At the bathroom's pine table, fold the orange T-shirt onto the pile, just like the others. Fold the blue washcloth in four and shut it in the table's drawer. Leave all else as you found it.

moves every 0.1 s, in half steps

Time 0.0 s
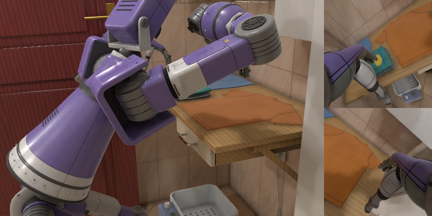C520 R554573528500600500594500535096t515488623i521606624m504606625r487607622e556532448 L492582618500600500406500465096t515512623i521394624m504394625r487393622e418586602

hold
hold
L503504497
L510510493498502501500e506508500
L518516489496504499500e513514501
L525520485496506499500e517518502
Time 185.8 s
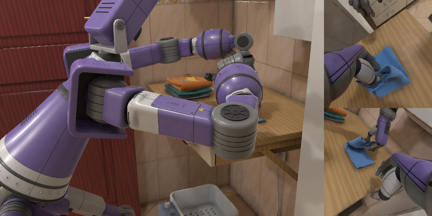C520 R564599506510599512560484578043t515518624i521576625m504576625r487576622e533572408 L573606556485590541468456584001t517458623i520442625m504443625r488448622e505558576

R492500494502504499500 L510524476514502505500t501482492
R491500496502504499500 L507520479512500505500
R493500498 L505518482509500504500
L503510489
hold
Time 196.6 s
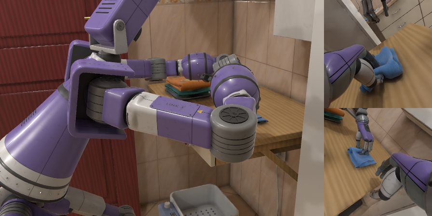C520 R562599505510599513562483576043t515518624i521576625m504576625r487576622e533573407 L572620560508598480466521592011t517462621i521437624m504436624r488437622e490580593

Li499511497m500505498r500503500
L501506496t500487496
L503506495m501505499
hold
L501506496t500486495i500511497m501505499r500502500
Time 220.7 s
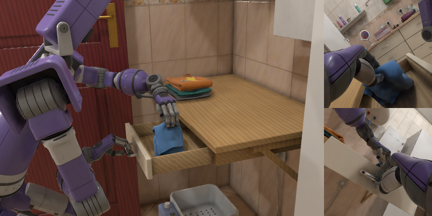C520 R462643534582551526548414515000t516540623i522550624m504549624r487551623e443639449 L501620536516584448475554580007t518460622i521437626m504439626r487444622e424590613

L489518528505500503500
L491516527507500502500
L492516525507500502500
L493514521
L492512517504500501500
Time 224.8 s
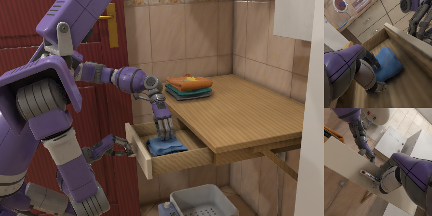C520 R462643534582551526548414515000t516540623i522550624m504549624r487551623e443639449 L494638557505599485471516594045t515483624i521423625m504423625r487423622e421585616

L497462503t500503500i500497500
L499454502
L499448502
L499448504
L499448502
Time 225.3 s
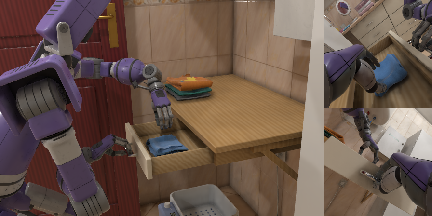C520 R462643534582551526548414515000t516540623i522550624m504549624r487551623e443639449 L494626558505599485471516594049t515485624i521421625m504421625r487421622e420580617

L499448502
L499448502
L499452502
L498470501
hold
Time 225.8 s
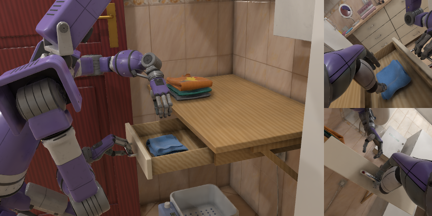C520 R462643534582551526548414515000t516540623i522550624m504549624r487551623e443639449 L493615558505599485471516594049t515485624i521421625m504421625r487421622e420577618

L500498500
hold
R498494501 L500498500
R507494502 L504486499500498500500
R516494506 L510474499500496500500
R527494509i498489495r501495498 L515464500500494500500
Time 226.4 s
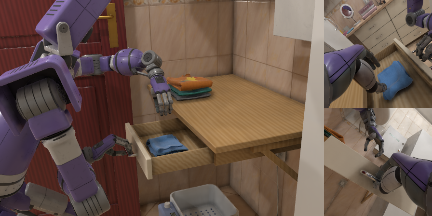C520 R463643534582551526548414515000t515540623i522548623m504547622r487549621e443639449 L494612558505599485469516594049t515485624i521421625m504421625r487421622e421576618

R534494511t503524489 L517458502500492500500
R536494511 L519452503498488499500
R536494511 L522452504498486499500
R539494512 L527458509498482499500
R543492513 L533470516498478499500
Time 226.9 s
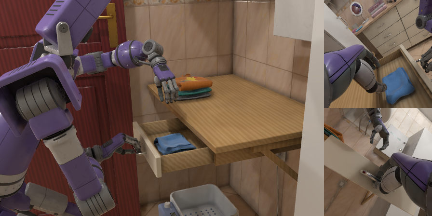C520 R472643537582550526548414515000t515541623i522548623m504547622r488547621e447638450 L500601559507598484459517589049t515485624i521421625m504421625r487421622e424574617

R545492514 L534476520498476499500
R545492514 L534476520499476498500
R547492514 L534476518499476498500
R548492516 L533478516498476499500
R550492515 L531478516498478499500
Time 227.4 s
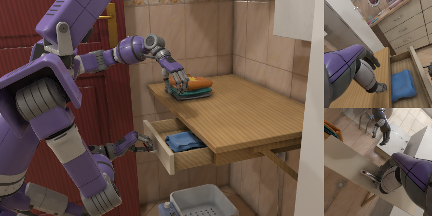C520 R483643541582550526548414515000t515541623i522548623m504547622r488546621e452636451 L510594564512598484440520578049t515485624i521421625m504421625r487421622e426573617

R548492516 L525482516499480498500
R550492515 L522484513499482498500
R550492515 L519486509500486500500
R548492516 L512492505
R547492514
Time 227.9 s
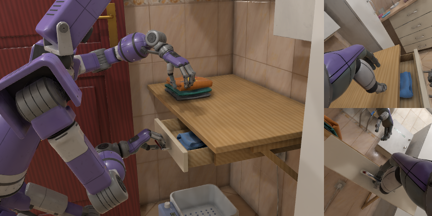C520 R495643544582551526548414515000t514541623i522548623m504547622r488546621e456634453 L515590567514598486430520569049t515485624i521421625m504421625r487421622e428572616

R545492514
R545492514
R543492513
R541492512
R536492511
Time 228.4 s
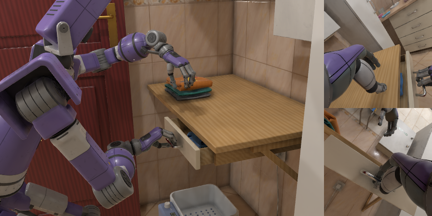C520 R506643547582550526548414515000t514541623i522548623m504547622r488546620e459632456 L515591567514598486431520569049t515485624i521421625m504421625r487421622e428572616

R534492509
R532490510
R529492508
R518492505
R509492502
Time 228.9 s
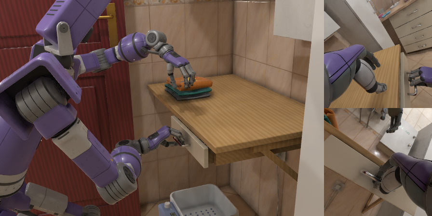C520 R512643549582550526548414515000t514541623i522548623m504547622r488546620e462631458 L515591567514598486431520569049t515485624i521421625m504421625r487421622e428572616

hold
hold
R504492501
R509490502
R514490505
R516492504
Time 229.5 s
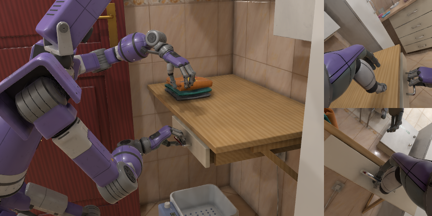C520 R514643550582551526548414515000t514541623i522548623m504547622r488546620e462630458 L515591567514598486431520569049t515485624i521421625m504421625r487421622e428572616

R516492504
R514490505
R514490505
R514492505
R513492503
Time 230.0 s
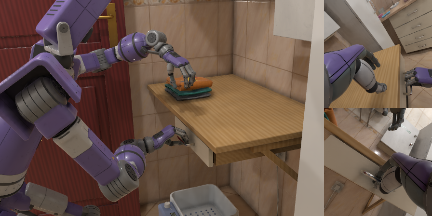C520 R517643551582550526548414515000t514541623i522548623m504547622r488546620e463630459 L515591567514598486431520569049t515485624i521421625m504421625r487421622e428572616

R511490503
R509490504
R509492502
hold
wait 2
R504490501
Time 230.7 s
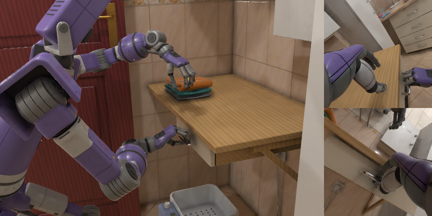C520 R518643551582551526548414515000t514541623i522548623m504547622r488546620e463629460 L515591567514598486431520569049t515485624i521421625m504421625r487421622e428572616

R507490502
R509492504
R511492503
R500500500500500500500m501498499
hold
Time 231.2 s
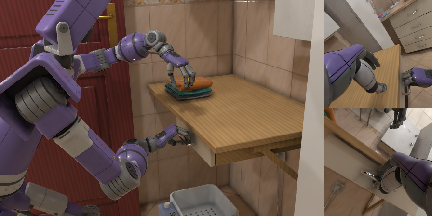C520 R519643552582550526548414515000t514542622i522548623m504547623r488545620e463629460 L515591567514598486431520569049t515485624i521421625m504421625r487421622e428572616

R498498499
Ri498489495
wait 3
R500494500t502516493i497494497m500500499r500502500
Rt501501498i499504500m499509501r499511501
Rt500489501i500513502m499512502r499516502
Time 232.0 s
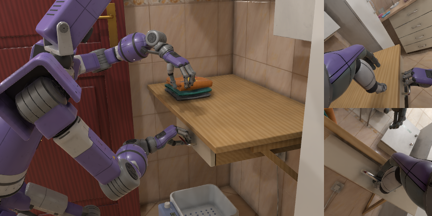C520 R519643551582550526548414515000t514541623i521550624m505550623r488548620e463629460 L515591567514598486431520569049t515485624i521421625m504421625r487421622e428572616

Rt500487502i501514502m499510502r500512501
Rt500488502i500512502m500509502r500509501
Rt500494501i499505500m500505501r500505500
Ri499504500r500504500
R499500498t500499500i499506500m500504500r500504500
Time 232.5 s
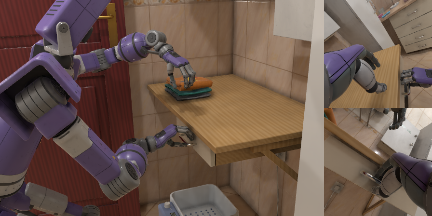C520 R519643551582550526548414515020t515528624i521563625m504562625r487563622e463629460 L515591567514598486431520569049t515485624i521421625m504421625r487421622e428572616

R498500499m500505500
R496498499t500498500i499507500m500507500r500504500
R493494498m500506500
R489492497t500498500i500505500m500507500r500503500
R486492495i501500500
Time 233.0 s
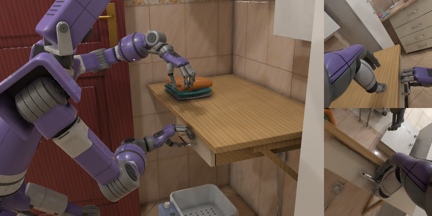C520 R517642551582550526548414515028t515526624i520571625m504568625r488568622e463630459 L515591567514598486431520569049t515485624i521421625m504421625r487421622e428572616

R482490495i501498500m500505501
R478486494t500498500i500498500m500503501r500501500 Lt500502500i500498500m500499500r500498500
R471482492m500499500 L499498498500498500500
R468480488t500496500i500503500m500499500r500503500 L497494497t500502500i500498500m500498500r500498500
R472484487e497504488 L497492497500496500500t500502500i500498500r500498500
